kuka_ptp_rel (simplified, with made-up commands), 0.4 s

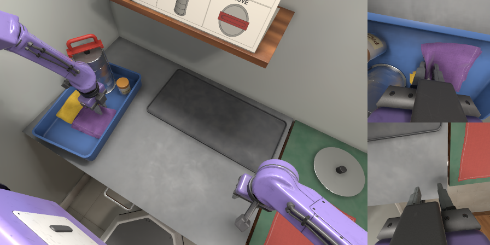R joints 107 55 54 124 -72 -79 83, 398 -200 163, 0 0 -100, 10 -99 0, 44. L joints 116 41 2 97 -50 -26 -58, 425 421 28, 0 1 -100, -99 -15 0, 21. Torso joints 833. Base. Camera 219 -79 798, 40 22 -89, 55 -84 4

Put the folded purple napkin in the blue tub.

L: PTP_REL {A1 -1.52, A2 -0.62, A3 2.64, A4 -2.03, A5 0.89, A6 -2.09, A7 -1.58}
